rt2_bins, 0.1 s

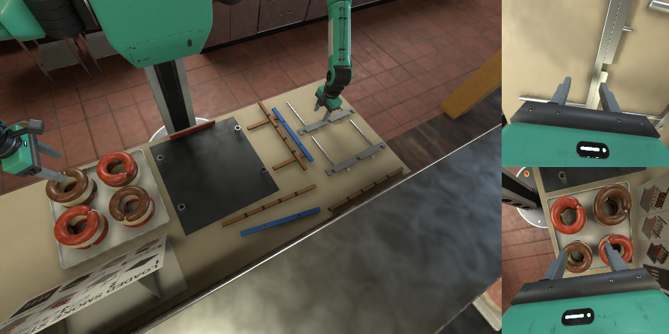R 390 -402 254, 0 26 -96, 100 2 1, 70. L 406 543 42, 0 -1 -100, 100 2 0, 54. Base. Camera 885 -121 864, -39 27 -88, 45 89 7

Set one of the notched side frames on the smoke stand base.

0 128 128 128 128 128 128 93 133 130 126 128 126 128 131 128 128 128
